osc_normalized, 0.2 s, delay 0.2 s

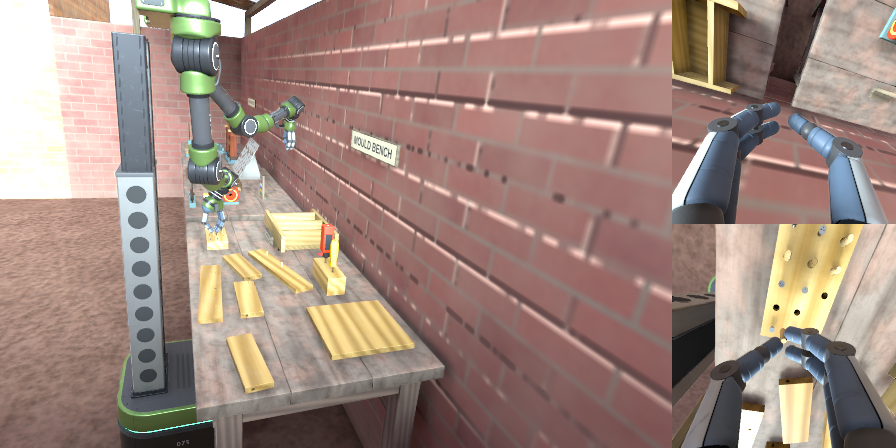R 159 156 92, 4 7 -100, 95 31 6, 1, tips 0 -10 146, 12 9 147, -12 8 146. L 586 594 390, 0 -1 -100, -18 98 -1, 9, tips 0 13 145, 12 -12 147, -12 -12 146. Base. Camera 13 -1671 745, 35 88 -31, 94 -34 8

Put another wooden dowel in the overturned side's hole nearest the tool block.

[0.120, -0.222, 0.045, 0.077, -0.111, 0.163, 1.00, 0.000, 0.000, 0.000, 0.000, 0.000, 0.000, 0.000, 0.000, 0.000, 0.000, 0.000, 0.000, 0.000, 0.000, 0.000, 0.85, 0.000, 0.000, 0.000, 0.000, 0.000, 0.000, 0.000, 0.000, 0.000, 0.000, 0.000, 0.000]
